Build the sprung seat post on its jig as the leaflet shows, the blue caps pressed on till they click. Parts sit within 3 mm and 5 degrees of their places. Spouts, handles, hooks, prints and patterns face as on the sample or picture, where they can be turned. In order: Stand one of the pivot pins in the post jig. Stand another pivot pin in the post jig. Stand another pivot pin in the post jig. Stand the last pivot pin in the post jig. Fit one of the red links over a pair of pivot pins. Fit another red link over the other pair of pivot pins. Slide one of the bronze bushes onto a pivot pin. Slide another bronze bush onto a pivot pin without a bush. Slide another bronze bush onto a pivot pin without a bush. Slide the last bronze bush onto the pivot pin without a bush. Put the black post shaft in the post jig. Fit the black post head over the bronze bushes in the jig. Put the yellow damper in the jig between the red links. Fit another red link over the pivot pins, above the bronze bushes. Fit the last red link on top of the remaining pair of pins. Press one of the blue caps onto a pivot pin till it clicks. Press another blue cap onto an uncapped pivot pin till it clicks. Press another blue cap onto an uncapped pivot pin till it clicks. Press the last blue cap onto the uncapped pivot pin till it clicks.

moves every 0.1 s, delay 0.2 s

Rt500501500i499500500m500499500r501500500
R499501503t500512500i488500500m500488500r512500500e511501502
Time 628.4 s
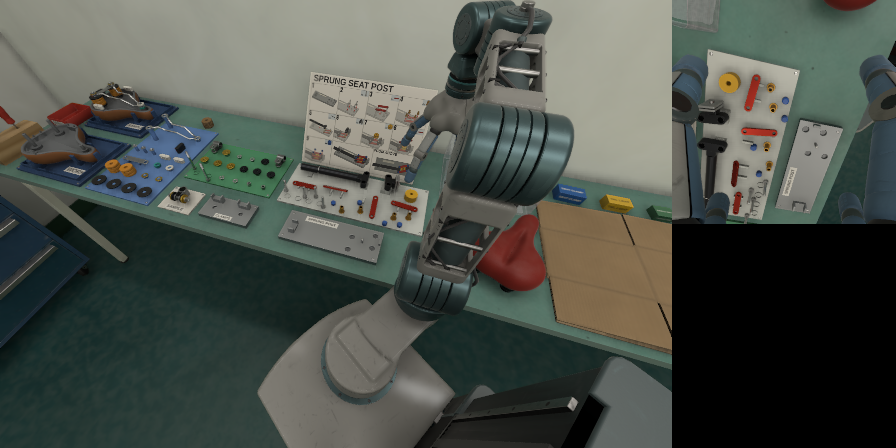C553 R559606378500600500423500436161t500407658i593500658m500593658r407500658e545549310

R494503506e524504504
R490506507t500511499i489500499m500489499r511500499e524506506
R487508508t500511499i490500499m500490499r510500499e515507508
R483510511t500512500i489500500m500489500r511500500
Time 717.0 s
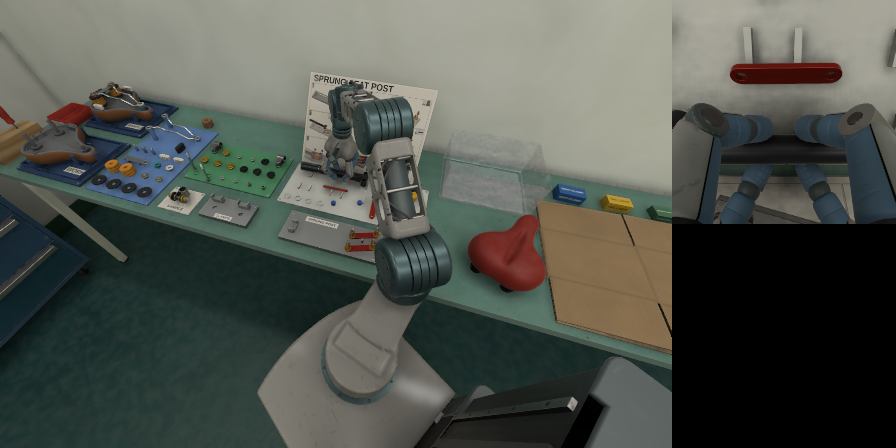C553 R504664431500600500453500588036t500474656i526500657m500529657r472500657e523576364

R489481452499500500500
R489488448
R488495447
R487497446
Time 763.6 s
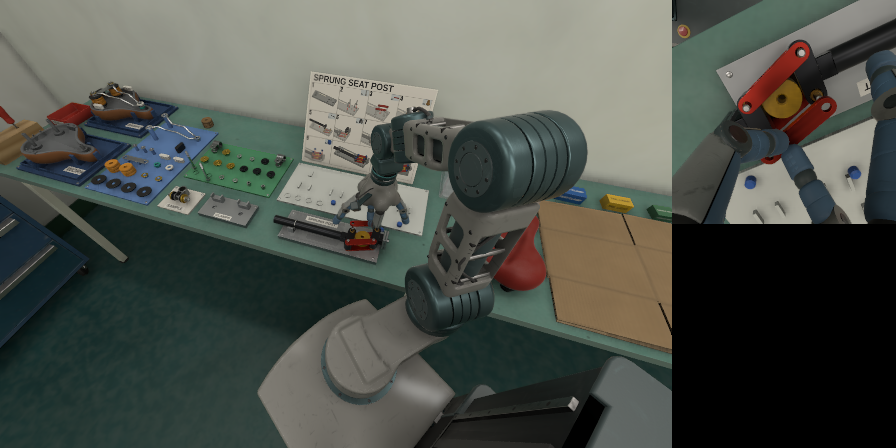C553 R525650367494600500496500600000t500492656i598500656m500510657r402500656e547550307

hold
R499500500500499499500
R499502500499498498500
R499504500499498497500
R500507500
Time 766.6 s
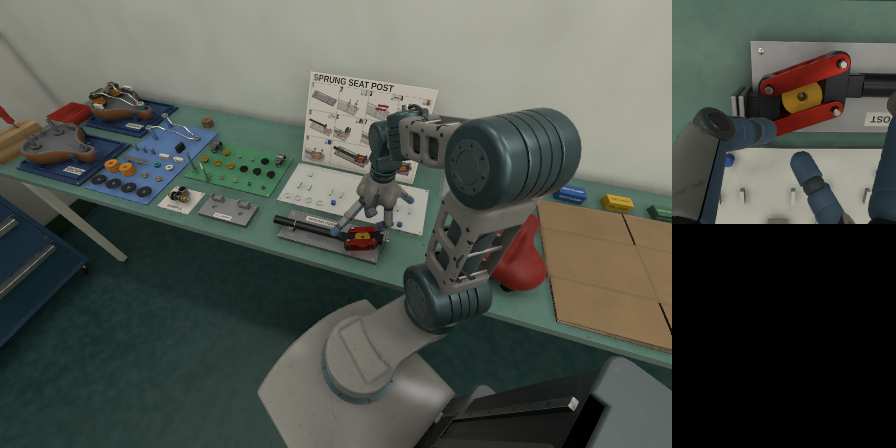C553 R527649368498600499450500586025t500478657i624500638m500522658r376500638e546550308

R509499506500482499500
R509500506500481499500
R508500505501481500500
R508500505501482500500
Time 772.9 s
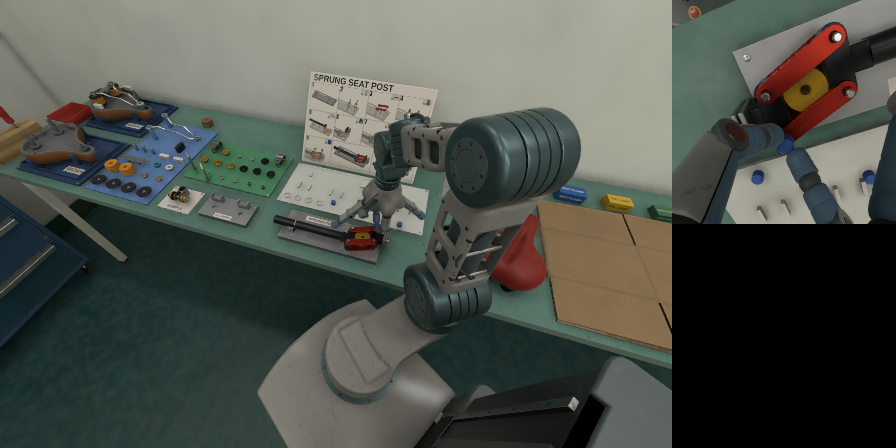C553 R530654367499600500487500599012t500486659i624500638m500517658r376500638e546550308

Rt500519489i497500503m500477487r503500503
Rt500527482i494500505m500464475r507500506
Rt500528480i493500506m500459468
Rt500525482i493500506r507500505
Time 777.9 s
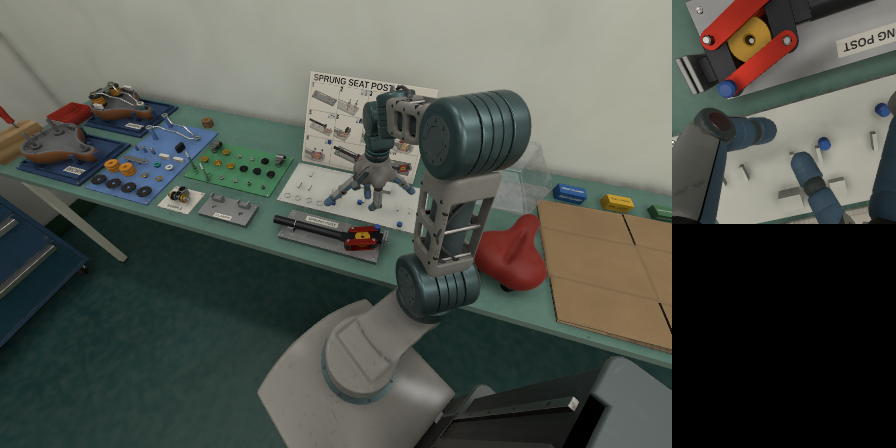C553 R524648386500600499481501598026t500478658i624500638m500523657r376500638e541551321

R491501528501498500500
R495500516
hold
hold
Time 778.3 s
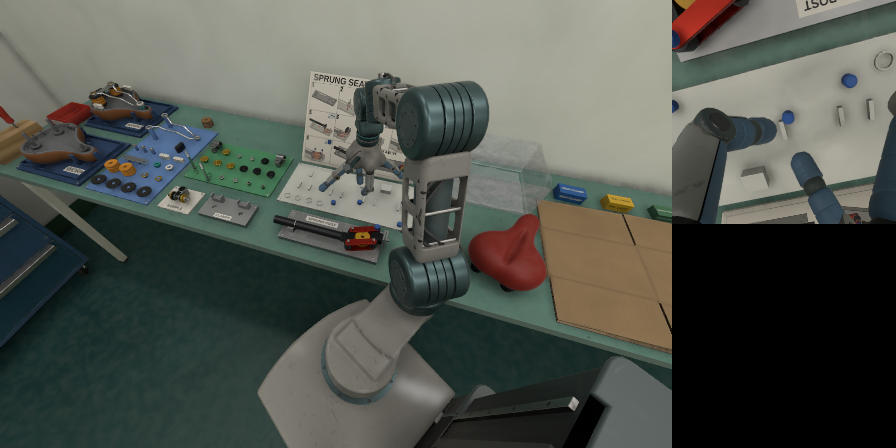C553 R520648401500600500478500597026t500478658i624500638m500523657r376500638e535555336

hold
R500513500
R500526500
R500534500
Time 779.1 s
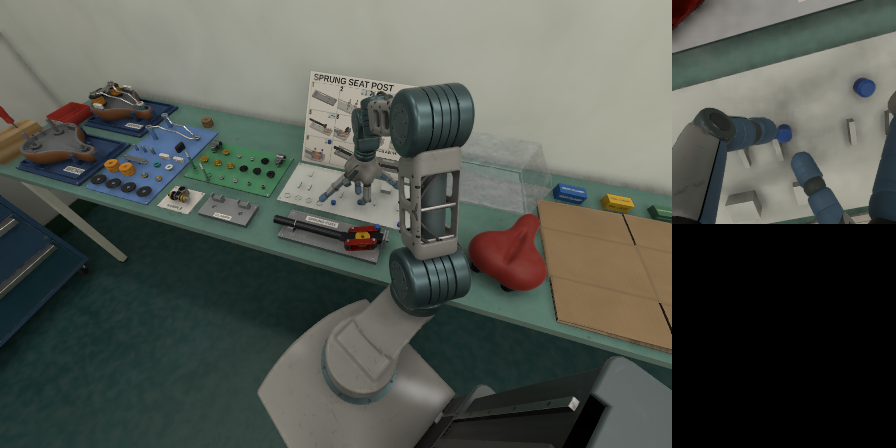C553 R520663401500600500478500597026t500478658i624500638m500523657r376500638e534558341

hold
R500500500
hold
Rt500505500m500495500
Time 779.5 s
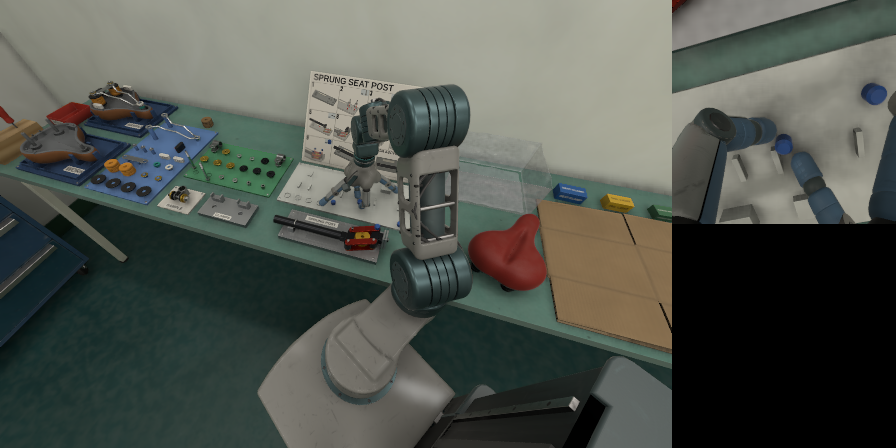C553 R520666401500600500478500597026t500478658i624500638m500522657r376500638e534560343

hold
Rt500505500m500495500
Rt500505500m500495500
Rt500505500m500495500
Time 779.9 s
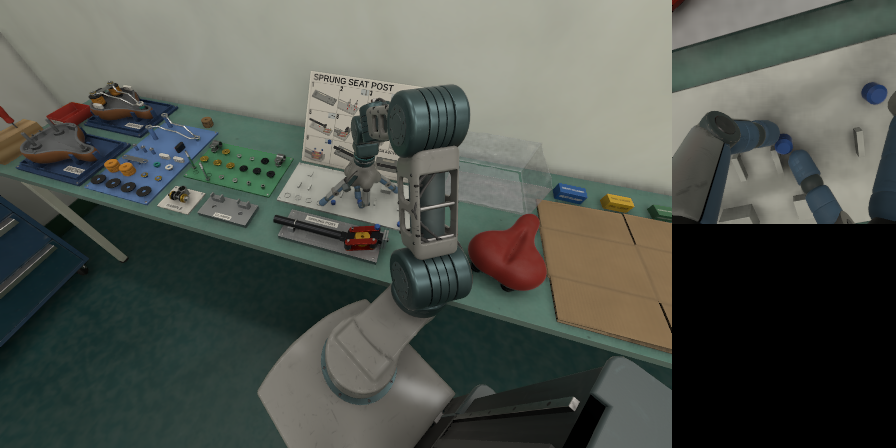C553 R520666401500600500478500597018t500482658i624500638m500519658r376500638e534560343

Rt500501500m500497500
Rt500503498i499500501m500495497r501500501
Rt500506496i496500504m500490494r506500505
R500498499i493500506r507500506
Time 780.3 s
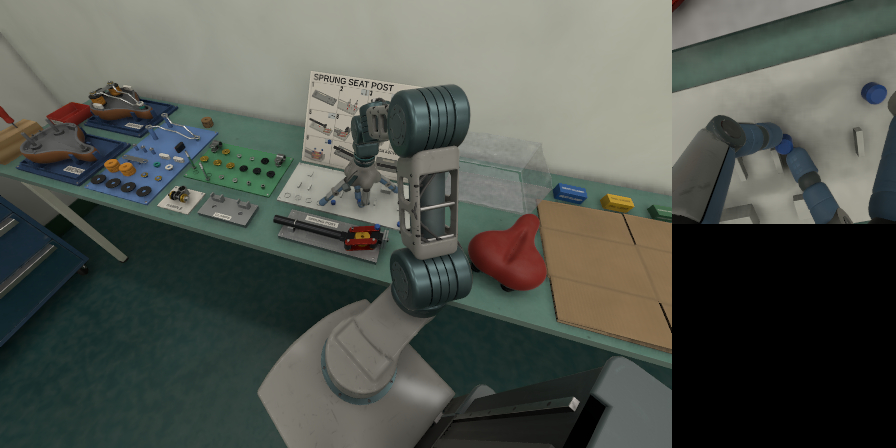C553 R520666401500600500478500597013t500484658i624500638m500517659r376500638e534560343

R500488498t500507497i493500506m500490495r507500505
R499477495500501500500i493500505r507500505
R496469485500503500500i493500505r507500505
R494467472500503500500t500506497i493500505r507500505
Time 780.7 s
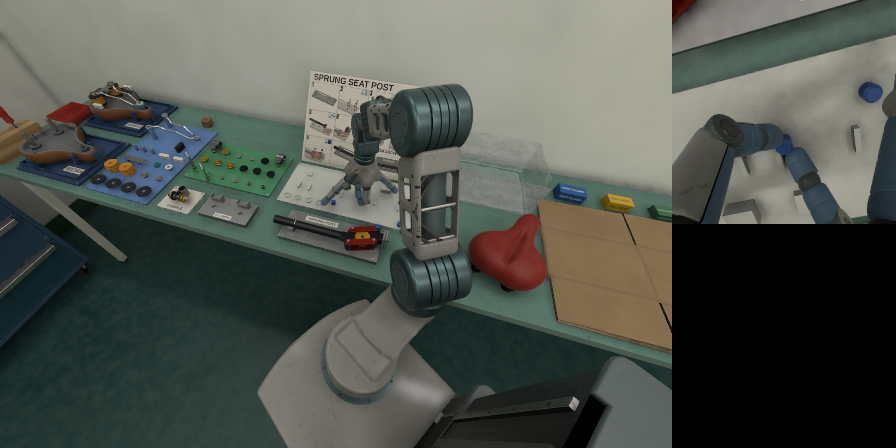C553 R520662400500600500478499598011t500485657i618500644m500515657r384500644e534559341

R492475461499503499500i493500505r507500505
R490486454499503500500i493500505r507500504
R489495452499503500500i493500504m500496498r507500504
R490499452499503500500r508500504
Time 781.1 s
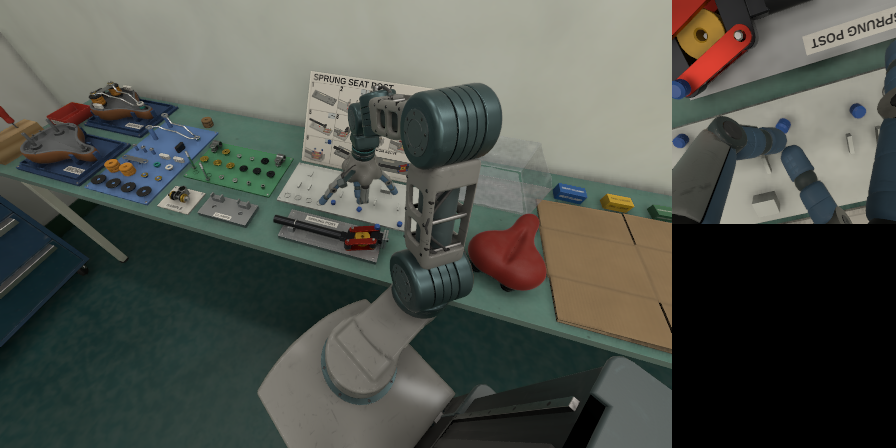C553 R517651388500600501482500598000t500490655i609500650m500508654r392500650e536553329

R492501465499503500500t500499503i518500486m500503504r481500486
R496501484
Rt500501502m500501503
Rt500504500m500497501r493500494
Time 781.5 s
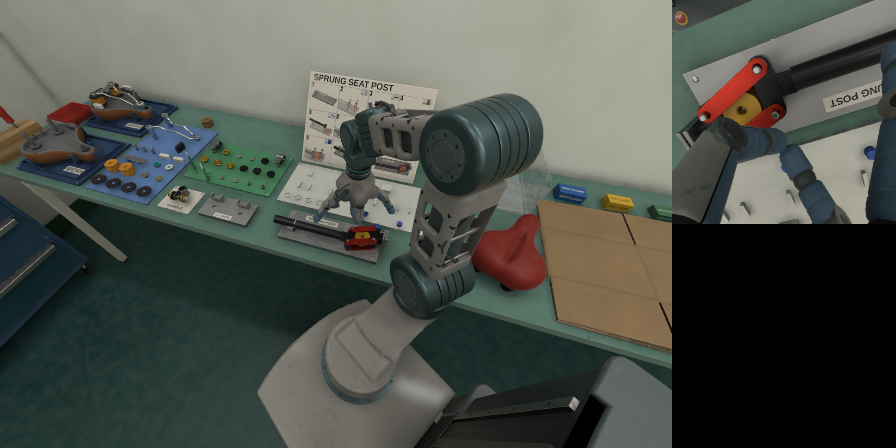C553 R513650371500600501487499599000t500490656i613500647m500509655r388500647e540550314

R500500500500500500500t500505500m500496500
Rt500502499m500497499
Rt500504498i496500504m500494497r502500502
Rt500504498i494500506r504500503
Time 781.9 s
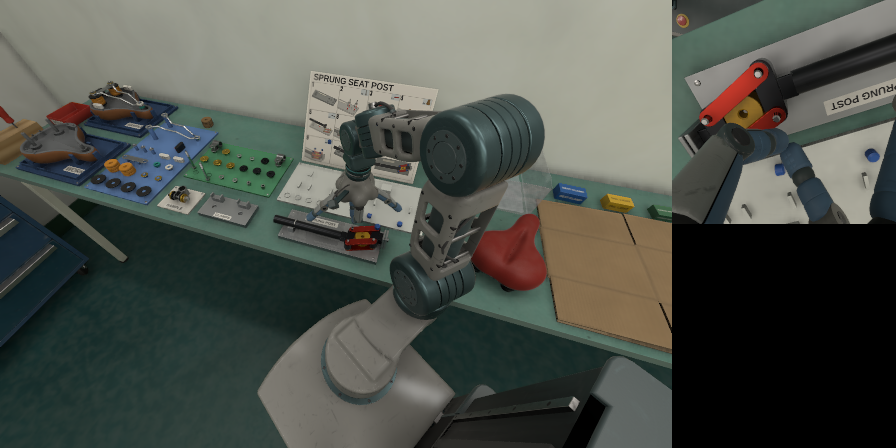C553 R513650371500600500487500599000t500492658i624500638m500509658r376500638e540550314

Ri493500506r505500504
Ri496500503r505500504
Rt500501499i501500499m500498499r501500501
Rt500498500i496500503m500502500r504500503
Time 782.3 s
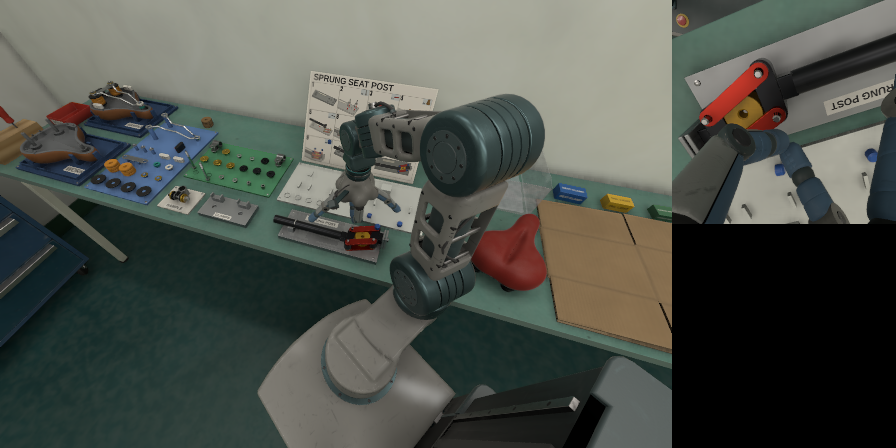C553 R513650371500600500487500599000t500493658i618500644m500508658r380500641e540550314

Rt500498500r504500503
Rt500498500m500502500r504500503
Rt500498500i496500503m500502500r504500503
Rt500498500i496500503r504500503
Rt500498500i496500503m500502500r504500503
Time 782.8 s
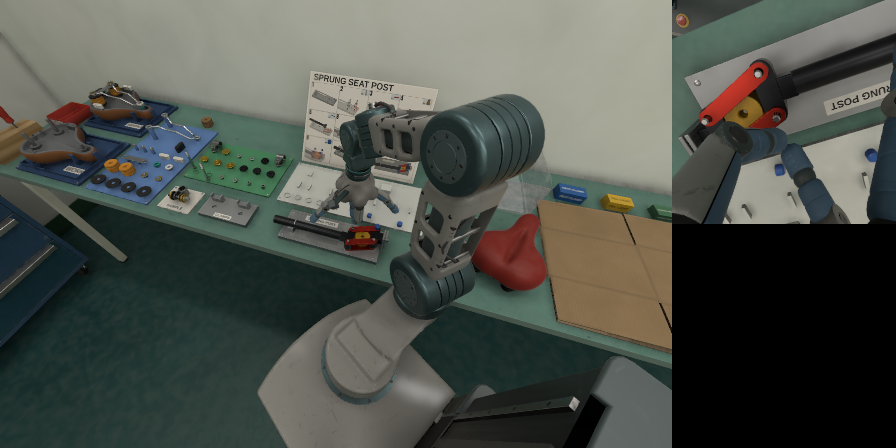C553 R513650371500600500487500599002t500490658i613500647m500511658r385500645e540550314

Rt500498500i496500503m500502500r504500503
Rt500498500i496500503r504500503
Rt500498500i496500503m500502500r504500503
Rt500498500i496500503m500502500r504500503
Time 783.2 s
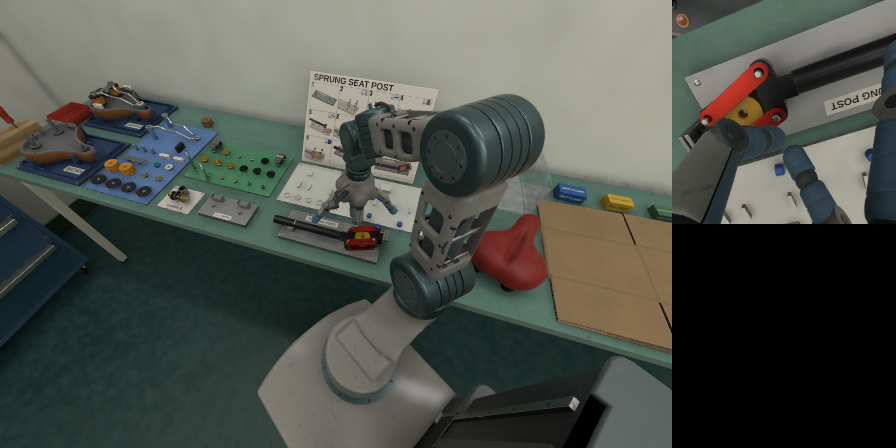C553 R513650371500600500487500599006t500488658i609500650m500513658r390500648e540550314

Rt500498500i496500503r504500503
Rt500498500i495500503m500502500r505500503
Rt500496499i490500506m500504500r510500505
R503500504500505500500t500494499i490500505m500504500r510500505
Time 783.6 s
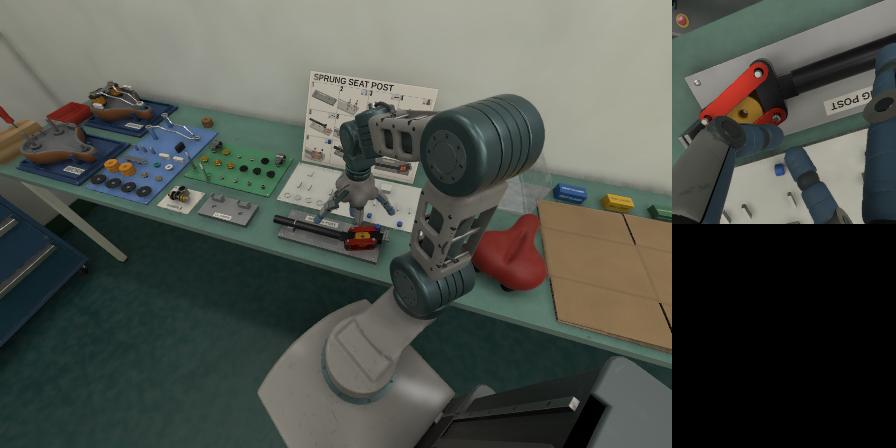C553 R513650371500600500487500599010t500486658i604500653m500515658r394500652e540550314

R507499510500512500500t500493499m500504500r510500505
R510499514500516500500t500491501i495500502m500504500r511500505
R511499516500518500500i493500503m500504500r511500504
R511500516500518500500i493500503m500504500r511500504
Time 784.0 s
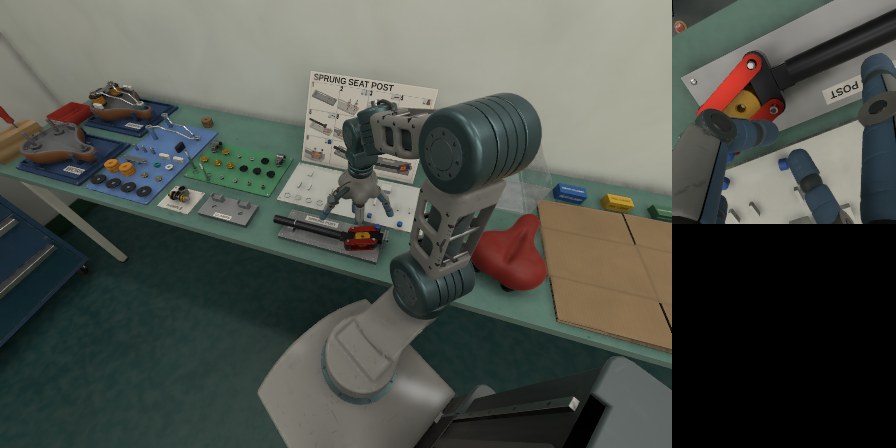C553 R516650374500600500501500600023t500477657i594500659m500519658r407500658e540550316

R511500516500518500500i493500502m500504499r511500504
R511500516501518500500i496500501m500505500r511500503
R511499516501518500500i497500501r511500503
R511499516500518500500i495500501r511500502
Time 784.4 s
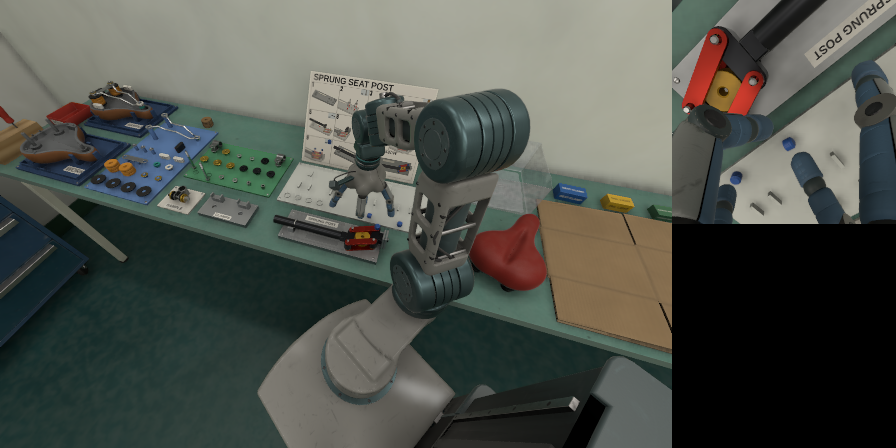C553 R520650380500600500525500597031t500474658i586500661m500523657r418500662e539550319

R511500515500518500500r511500502
R509500511500513500500i496500501r511500502
Ri495500501r511500501
Ri495500501r511500501
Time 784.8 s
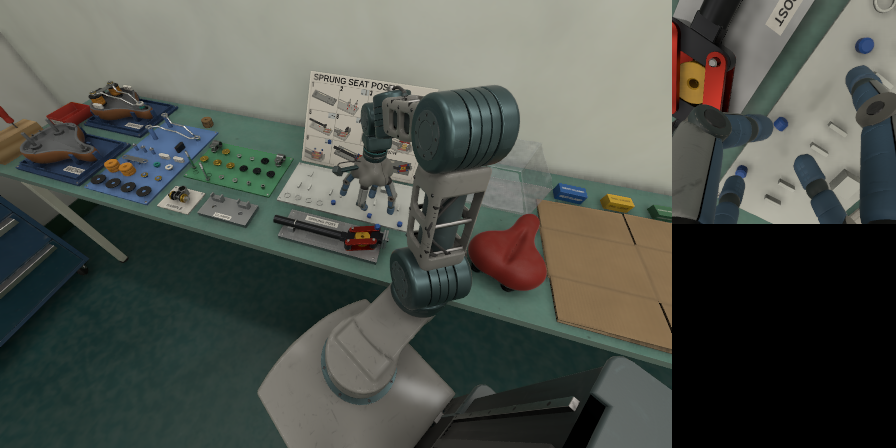C553 R525650387500600500550500586034t500474658i581500663m500526658r433500665e539551325

Rr511500501
Ri496500500r511500500
Ri496500500r511500500
Ri496500500r511500500
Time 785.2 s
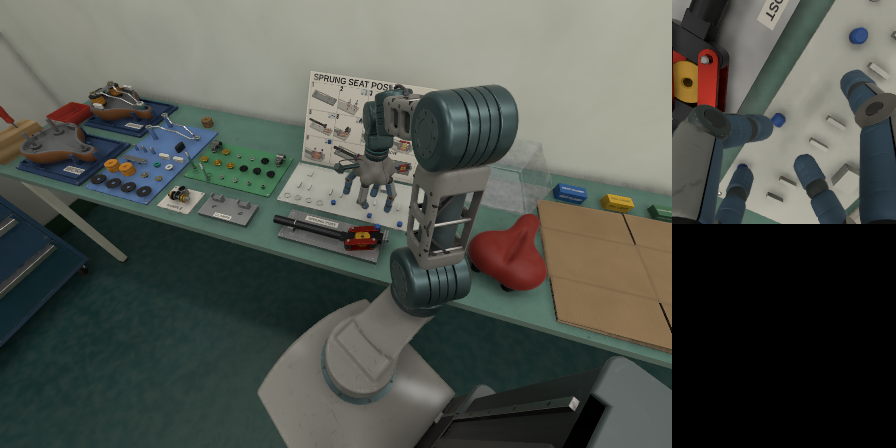C553 R525650387500600500551500586034t500474658i577500663m500526658r444500667e539551325

Ri495500500r511500499
Ri495500500r511500499
Ri495500500r511500498
Ri495500500r511500498
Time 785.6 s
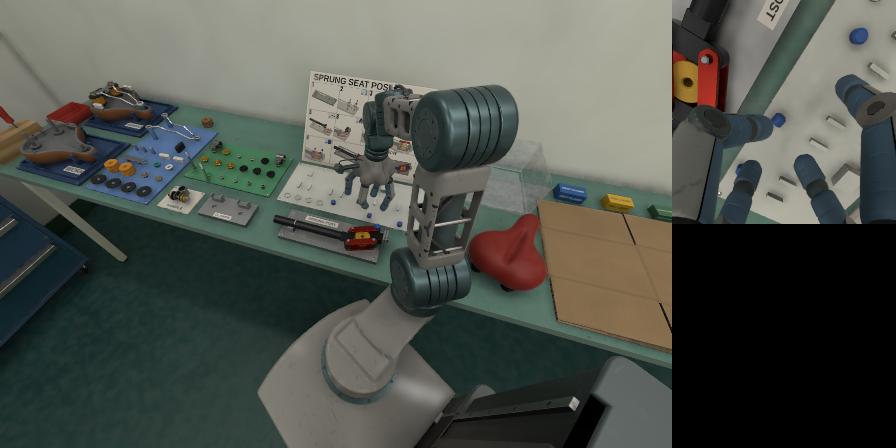C553 R525650387500600500551500586034t500474658i570500664m500526658r458500666e539551325

Ri495500500r511500498
Ri495500500r511500497
Ri496500500r511500497
Ri496500500r511500497
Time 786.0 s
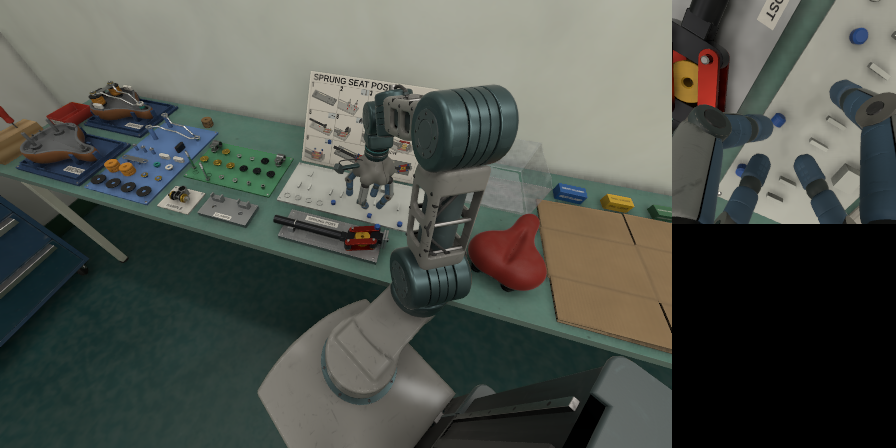C553 R525650387500600500551500586034t500474658i565500664m500526658r469500664e539551325

Ri496500499r511500496
Rr510500496
Ri497500499r510500496
Ri496500499r510500495
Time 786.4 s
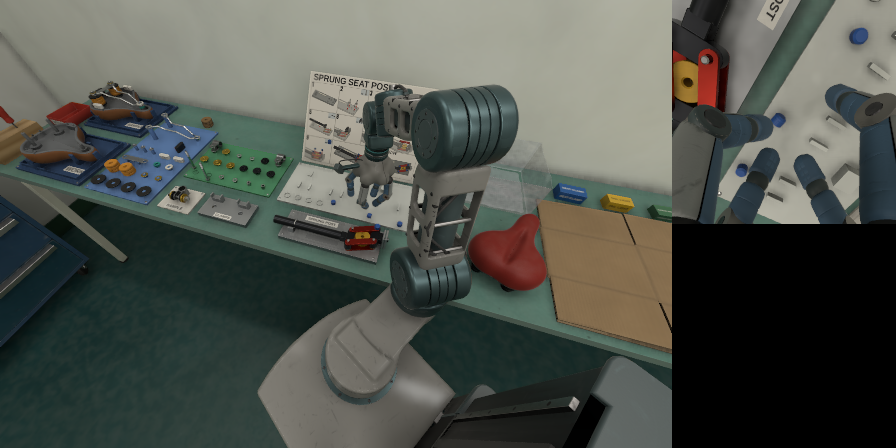C553 R525650387500600500551500586034t500474658i560500663m500526658r482500660e539551325

Ri496500499r510500495
Ri496500499r510500495
Ri496500499r509500494
Ri496500499r509500494
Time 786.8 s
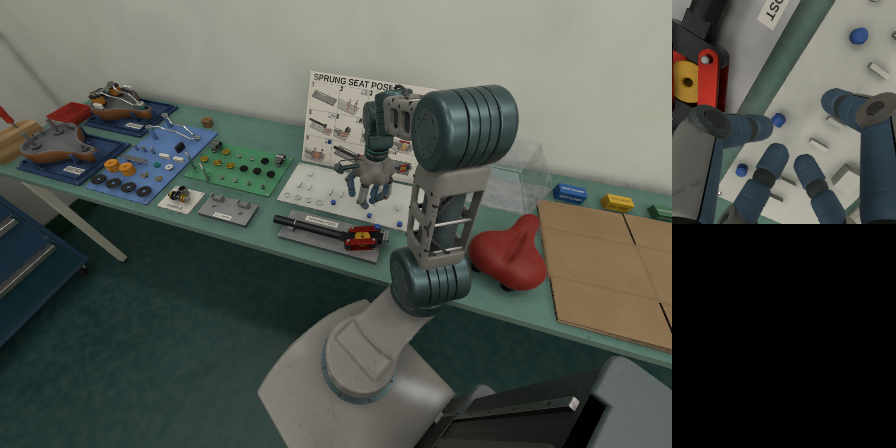C553 R525650387500600500551500586034t500474658i556500662m500526658r494500655e539551325

Ri496500499r509500494
Ri496500499r509500494
Ri496500499r508500493
Ri496500499r508500493
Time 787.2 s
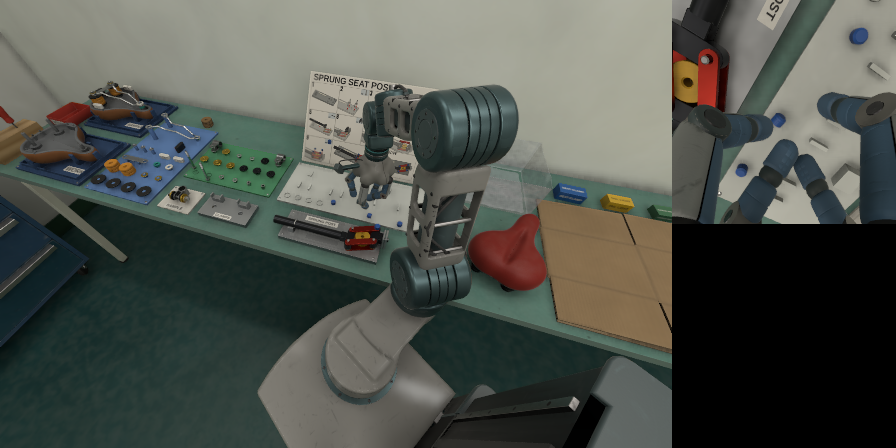C553 R525650387500600500551500586034t500474658i551500661m500526658r506500647e539551325

Ri496500499r508500493
Ri497500499r508500493
Ri497500499r506500494
Ri497500499r504500495
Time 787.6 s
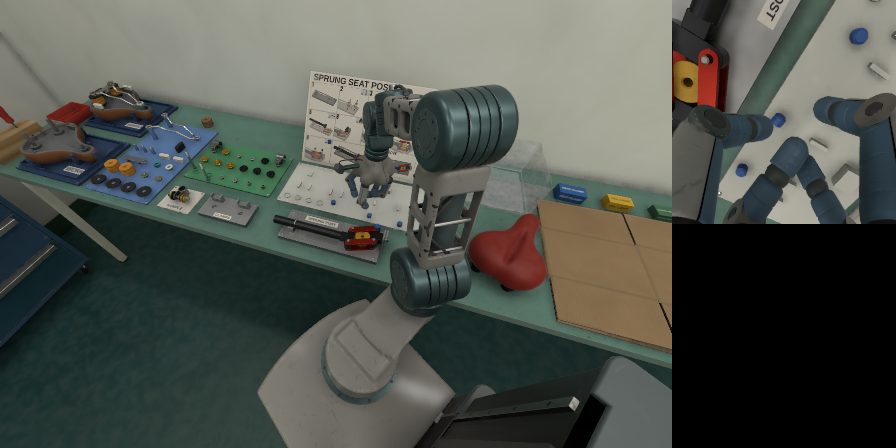C553 R525650387500600500551500586034t500474658i547500659m500526658r515500639e539551325

Ri497500498r502500496
Rr502500497
Rr502500497
Ri498500500r502500497
Ri496500501r501500497
Ri493500500r501500497
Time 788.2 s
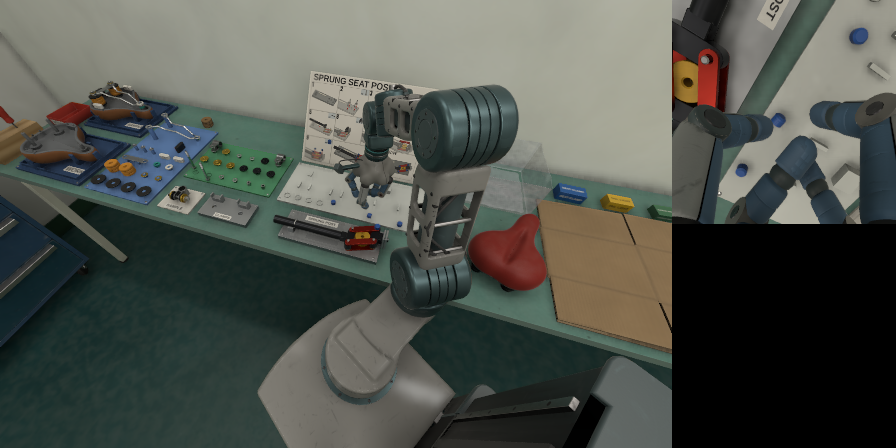C553 R525650387500600500551500586034t500474658i543500657m500526658r520500632e539551325

Ri490500498r501500497
Ri490500497r501500497
Ri490500497r501500497
Ri490500497r501500497
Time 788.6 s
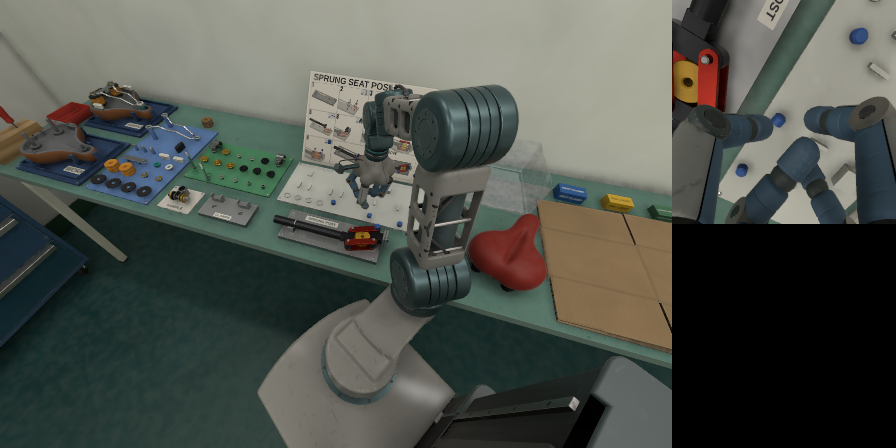C553 R525650387500600500551500586034t500474658i533500656m500526658r522500628e539551325

Ri490500496r501500497
Ri490500496r501500497
Ri491500496r501500497
Ri491500496r501500497
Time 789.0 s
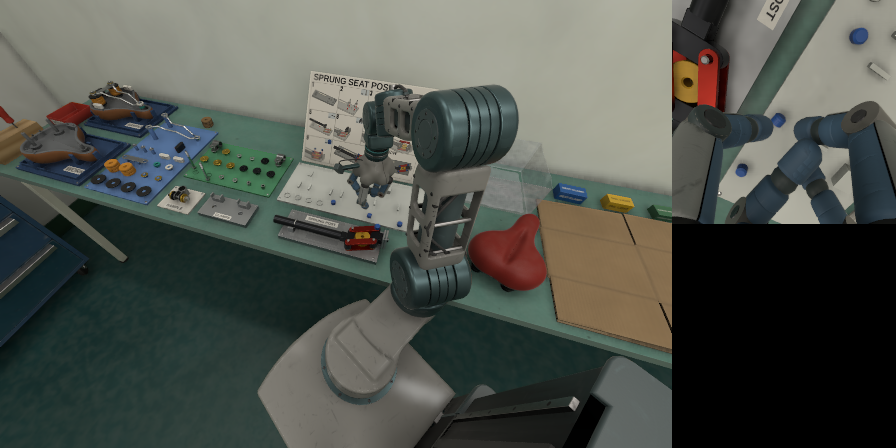C553 R525650387500600500551500586034t500474658i524500653m500526658r523500625e539551325

Ri491500496r501500496
Ri491500495
Ri491500495r502500495
R499501501498500495500i491500495r502500495
R499504501493500489500i491500495r503500494
R497506502490500484500i491500495r503500494
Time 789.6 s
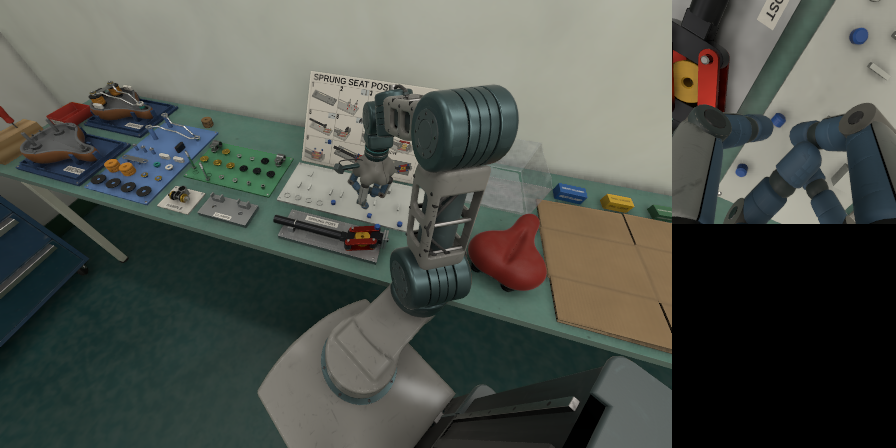C553 R525650387502600499551500586034t500474658i520500651m500526658r521500623e538552326

R497507502490500482500r503500494
R497506501490500482500i491500495r503500494
R498506500490500482500i491500495r502500494
R498507501490500482500i491500495r501500495
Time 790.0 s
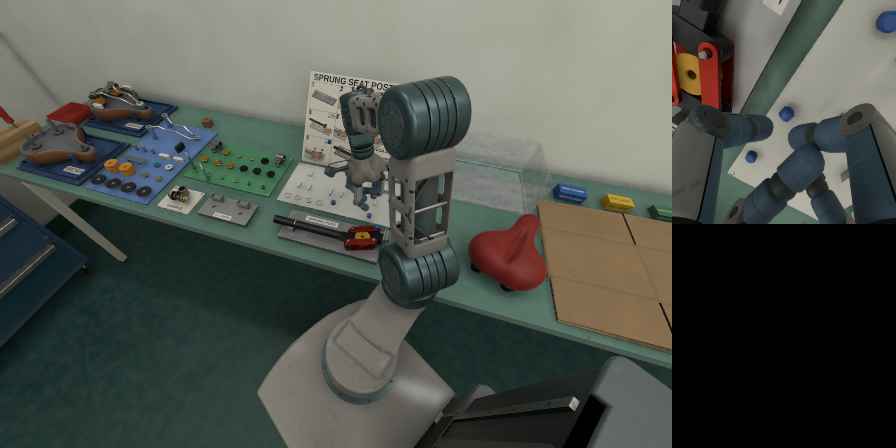C553 R525652387522597486551500586034t500474658i517500649m500526658r523500617e529554335

R497507501490500482500i491500495r501500495
R497507501490500482500i492500495r501500495
R498507501490500482500i492500494r501500495
R498506500492500486500i492500494r500500496
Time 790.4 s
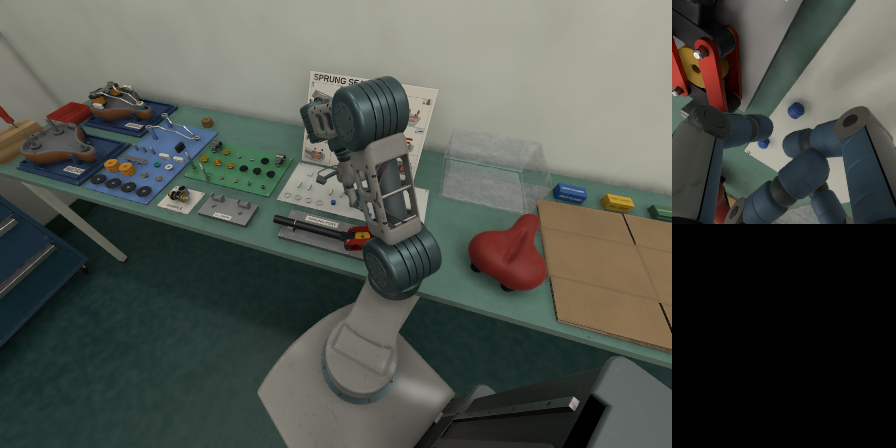C553 R525654388545585473551500586034t500474658i511500646m500526658r524500610e513561349

R499503499496499492500i492500494r500500496
Ri492500494r500500496
Ri493500494r500500496
Rt500502500i493500493m500498500r499500496
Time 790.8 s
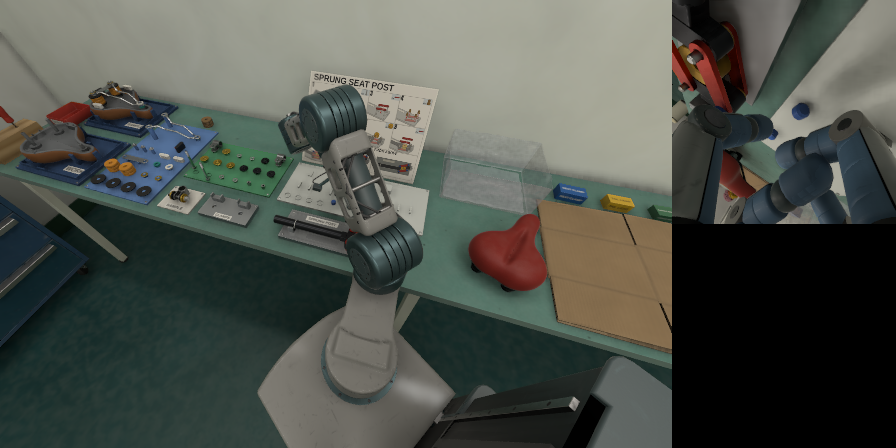C553 R525656387557574466551500586034t500474658i503500640m500526658r524500604e499569360

Rt500504500i493500493m500496500r499500497
Ri493500493m500496500r499500497
Ri494500493
Ri494500493
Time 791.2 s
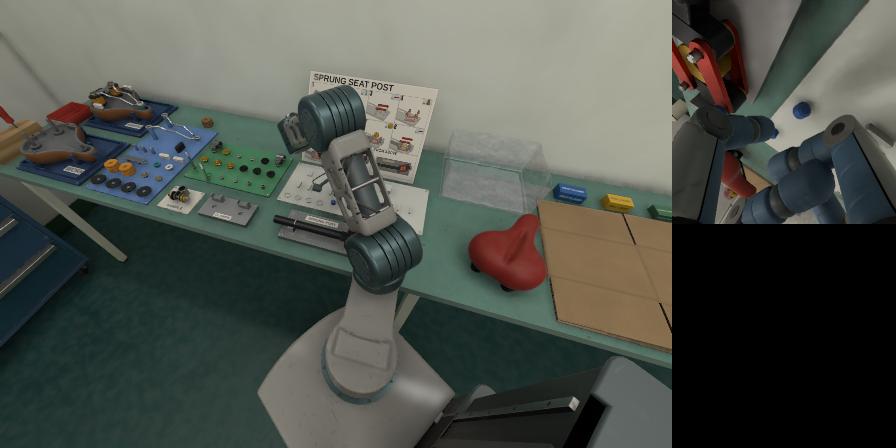C553 R525656387558574466551500586028t500477658i494500631m500523658r524500599e498569360

Ri494500493
Ri494500492
Ri495500492
Ri495500492
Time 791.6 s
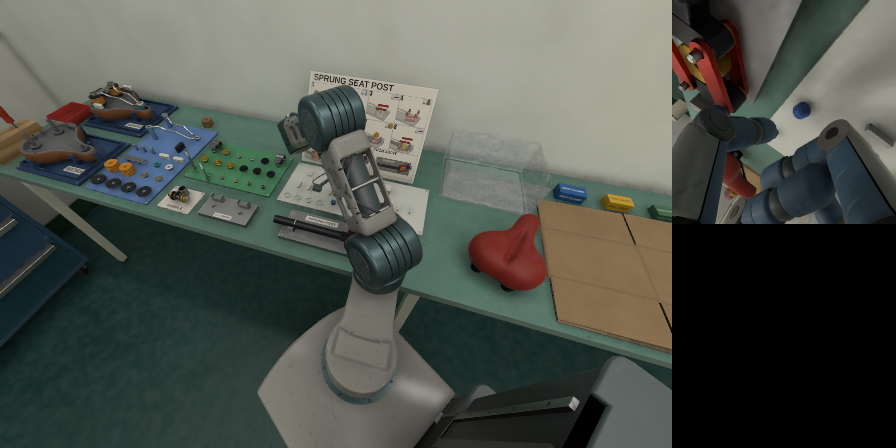C553 R525656387558574466551500586026t500478658i488500625m500522658r523500597e498569360

Ri495500492
Ri495500492
hold
Ri495500492
hold
R499506499500498500500
R499516499500495500500
R499520498500494500500
